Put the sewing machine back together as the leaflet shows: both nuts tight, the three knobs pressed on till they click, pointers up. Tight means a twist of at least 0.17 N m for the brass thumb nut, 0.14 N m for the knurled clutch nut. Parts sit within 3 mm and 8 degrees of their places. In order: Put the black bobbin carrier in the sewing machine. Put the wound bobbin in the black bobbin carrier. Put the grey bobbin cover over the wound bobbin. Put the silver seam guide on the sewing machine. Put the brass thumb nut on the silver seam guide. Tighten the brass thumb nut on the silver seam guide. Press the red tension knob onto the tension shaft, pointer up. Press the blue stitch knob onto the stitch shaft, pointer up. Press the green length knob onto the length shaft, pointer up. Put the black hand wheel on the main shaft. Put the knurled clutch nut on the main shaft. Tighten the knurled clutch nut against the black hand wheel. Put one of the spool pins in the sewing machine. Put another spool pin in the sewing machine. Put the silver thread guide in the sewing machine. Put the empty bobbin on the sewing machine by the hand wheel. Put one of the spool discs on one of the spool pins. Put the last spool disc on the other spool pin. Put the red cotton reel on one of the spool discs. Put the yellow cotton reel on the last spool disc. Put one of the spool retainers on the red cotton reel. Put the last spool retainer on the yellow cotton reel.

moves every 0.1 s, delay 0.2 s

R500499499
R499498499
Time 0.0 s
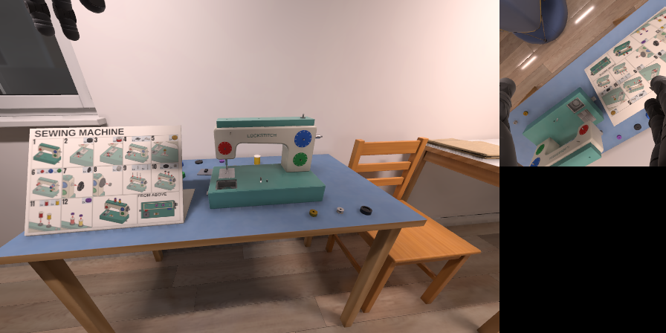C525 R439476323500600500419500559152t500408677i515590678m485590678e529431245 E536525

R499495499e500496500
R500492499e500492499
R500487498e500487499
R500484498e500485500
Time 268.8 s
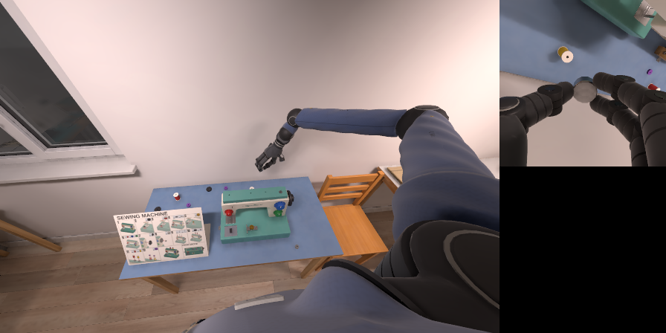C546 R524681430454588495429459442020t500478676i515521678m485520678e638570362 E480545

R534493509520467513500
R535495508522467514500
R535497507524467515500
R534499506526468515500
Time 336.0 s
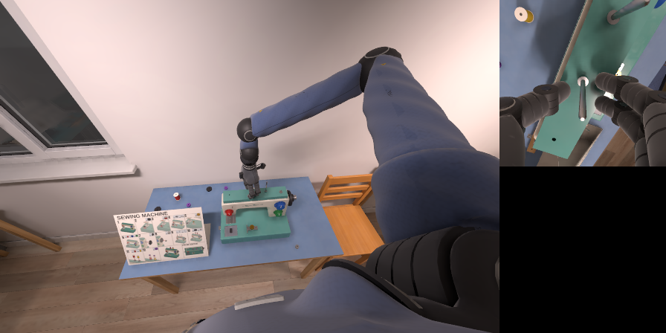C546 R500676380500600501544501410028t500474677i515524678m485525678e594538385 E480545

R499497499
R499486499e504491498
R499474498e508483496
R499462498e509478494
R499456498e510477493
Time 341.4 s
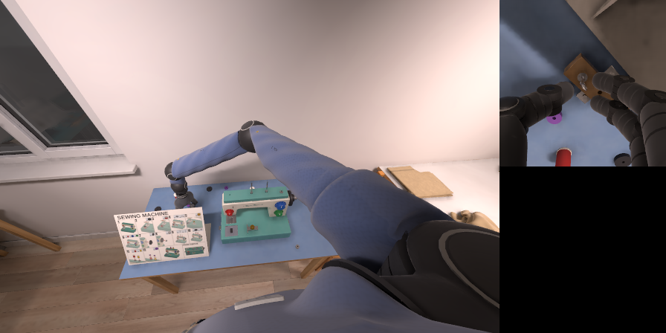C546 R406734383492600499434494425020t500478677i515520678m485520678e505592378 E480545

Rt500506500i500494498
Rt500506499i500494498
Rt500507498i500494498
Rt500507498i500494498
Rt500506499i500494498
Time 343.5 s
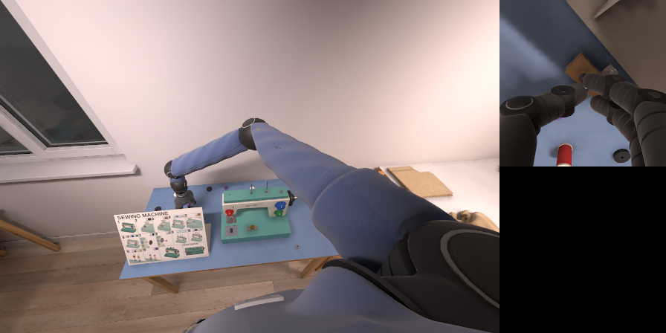C546 R406730383492600499434494425000t500494674i515510675m485520678e506589379 E480545

R499487499
R499488499
R499491499
R499495498
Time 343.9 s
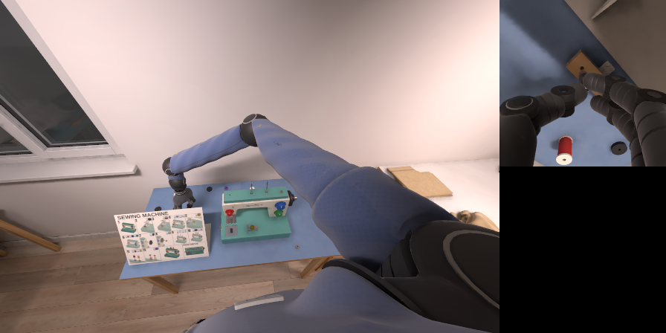C546 R406725383492600499434494425000t500494674i515510675m485520678e507586381 E480545

hold
hold
R500498499
hold
hold
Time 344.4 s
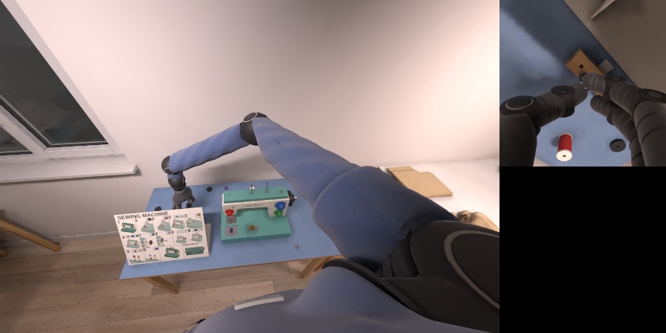C546 R406724383492600499434494425000t500494674i515510675m485520678e507585381 E480545

R501489499
R504477499
R509465501e513478509
R515458501e519472511
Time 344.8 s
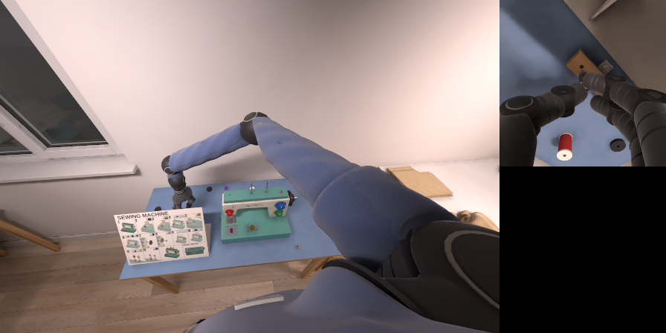C546 R406720383492600499434494425000t500494674i515510675m485520678e509582382 E480545

R522449502e526467513
R529445502500499499500e532465513
R533445500499498499500e537464512
R536446499e540464510
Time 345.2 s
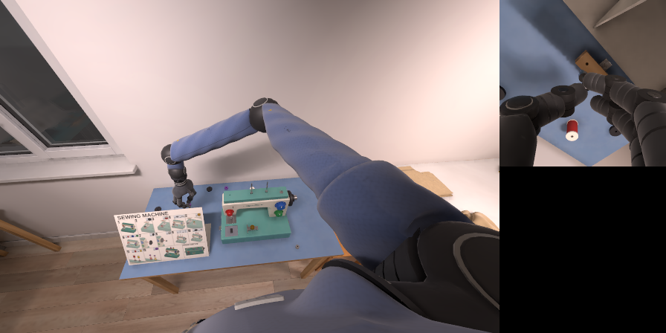C546 R414702384491600500434494425000t500494674i515510675m485520678e521568388 E480545

R538447498499498499500
R539448498
R541451497499498499500
R542451497499497499500e547468502
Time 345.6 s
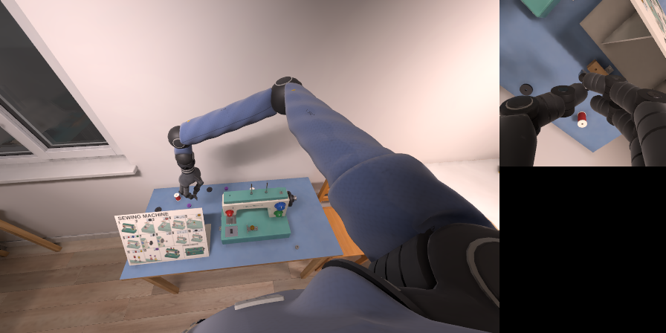C546 R430680383491600499436494423000t500494674i515510675m485520678e539554391 E480545

R545455497499496499500e547469499
R546460496499496499500e549474497
R547472496499497499500e550484496
R546487496499497499500e546493495
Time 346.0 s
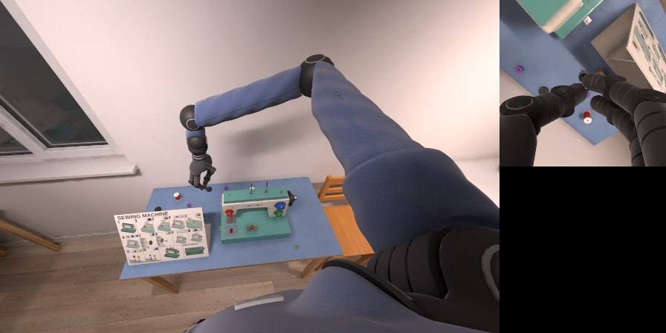C546 R449659382491600499440494420000t500494674i515510675m485520678e560539391 E480545

R541503496e538501495
R532514496
R519519497
R508518498
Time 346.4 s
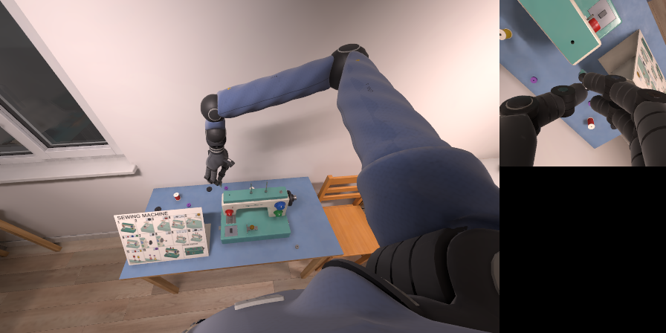C546 R467656381491600498442494419000t500494674i515510675m485520678e577539390 E480545

R502510498
hold
hold
R500499498
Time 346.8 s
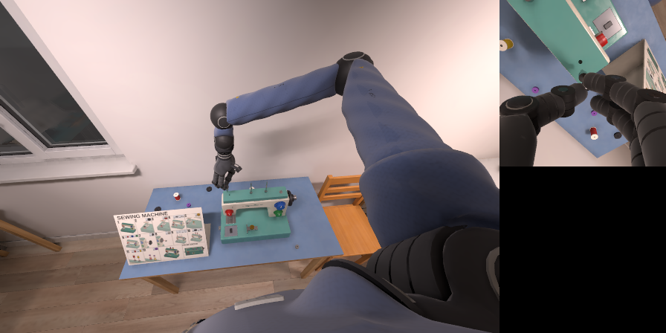C546 R471662381492600498442493419000t500494674i515510675m485520678e579542389 E480545

hold
R501501498
R504505498499500500500
R505508498498499500500
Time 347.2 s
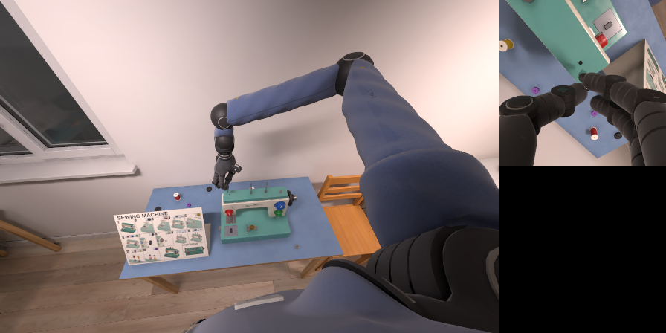C546 R471662381492600498442493419000t500494674i515510675m485520678e579542389 E480545

R503509498
R500507498
R499504498
R499502498
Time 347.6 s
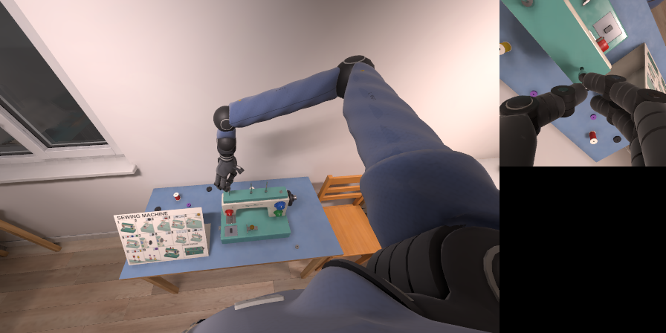C546 R473666380492600496443492418000t500494674i515510675m485520678e580545389 E480545

R500502499
R500503499
R500503499
hold
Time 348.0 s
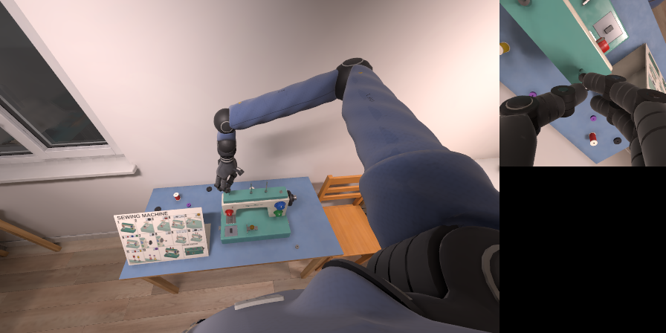C546 R473668380492600496443492418000t500494674i515510675m485520678e580546389 E480545

R499499498
hold
hold
hold
hold
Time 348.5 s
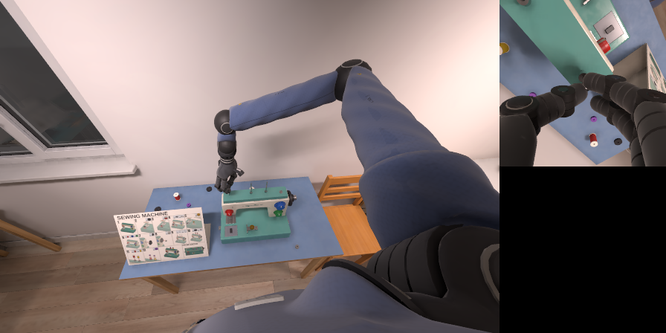C546 R473669380492600496443492418000t500494674i515510675m485520678e580547389 E480545

R500504499
R500508499
R499509498
R499507498
R499504498
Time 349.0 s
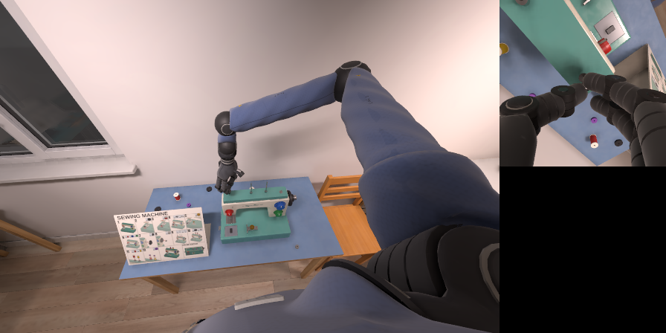C546 R473671381492600496443492418000t500494674i515510675m485520678e580549390 E480545

Re501499500
hold
hold
Rt500500499i500496499
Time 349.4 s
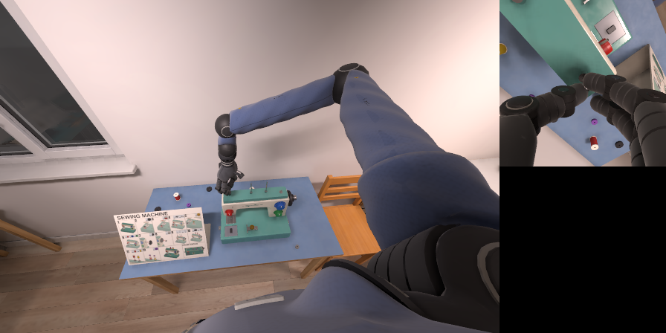C546 R473673380492600496443492418000t500495674i515510674m485520678e579548390 E480545

Rt500500499i500499500
Rt500499500i500501500m500501500
Rt500499500i500502500m500503500
Rt500497501i500503500m500504500
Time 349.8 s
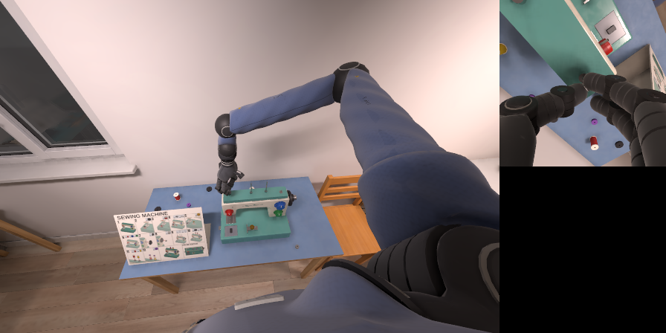C546 R473673380492600496443492418000t500494674i515510675m485520678e579548390 E480545

Rt500496500i500504500m500505500
Rt500483502i500513502m500507500
Rt500484502m500503500
Ri500508503m500499500
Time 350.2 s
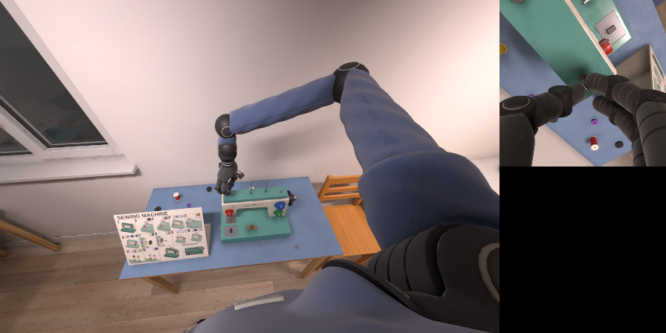C546 R473673380492600496443492418007t500490674i515514675m485525678e579549390 E480545

Rt500495501
Ri500501501
hold
Rt500499500m500499500
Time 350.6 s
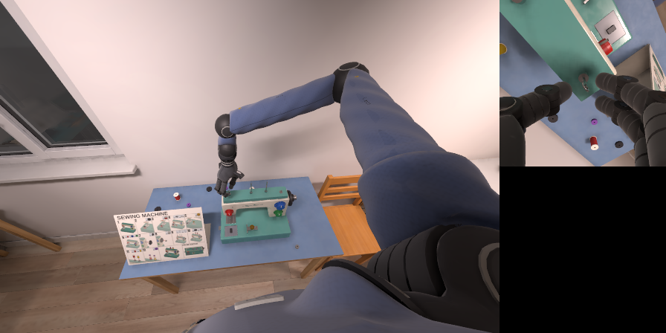C546 R473673380492600496443492418027t500475676i515524678m485525678e579549390 E480545

hold
R500497499
R500488499
R501478499
R501473499
R502474500
